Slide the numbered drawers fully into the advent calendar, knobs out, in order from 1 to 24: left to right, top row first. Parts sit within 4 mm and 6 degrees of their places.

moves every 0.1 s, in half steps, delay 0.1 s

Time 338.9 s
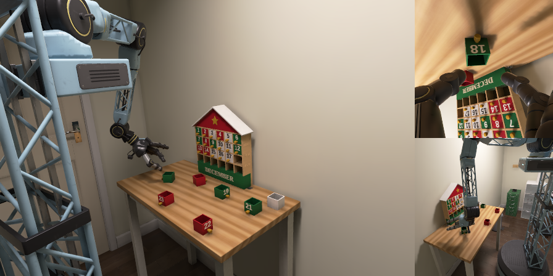C515 R430615573565575510506481598060t500457676i530625657m500541678r470625657e420455546

hold
R511516497
R524532495
R524542495
R515542498503500500500
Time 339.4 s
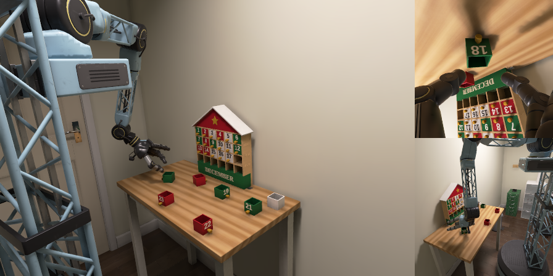C515 R433620572565575510506482598060t500457676i530625657m500541678r470625657e421459546

R506542497
R503542500
R500540500
R500536500
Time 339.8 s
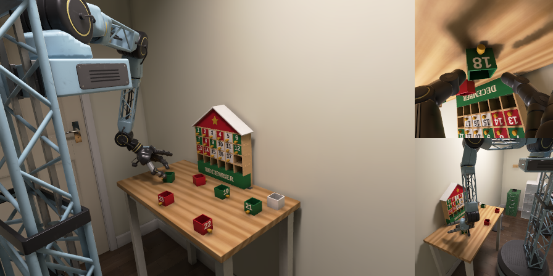C515 R434628572565575511506481598060t500457676i530625657m500541678r470625657e420468546

R499522499
hold
hold
hold
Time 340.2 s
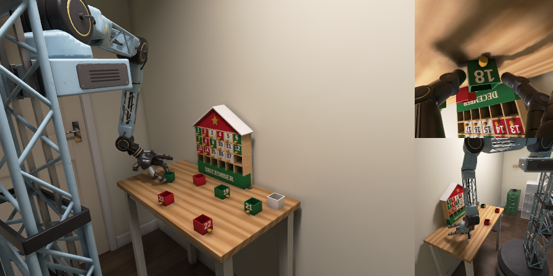C515 R434632572565575511506481598060t500457676i530625657m500541678r470625657e420470546

hold
Rt500502500m500499500
Rt500505500m500495500
hold
Rt500505500m500495500
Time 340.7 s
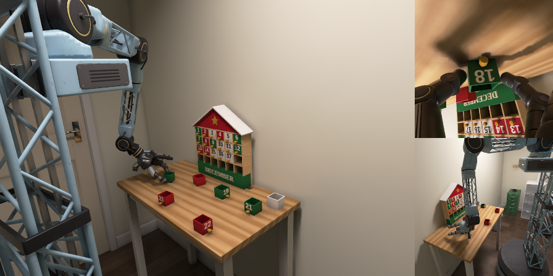C515 R434632572565575511506480598054t500460676i530625657m500537678r470625657e420470546

Rt500505500m500495500
Rt500505500m500495500
Rt500503499i500499501m500496499r500498502
Ri500496504r500494505
Ri500494505r500493506
Ri500494505r500492506
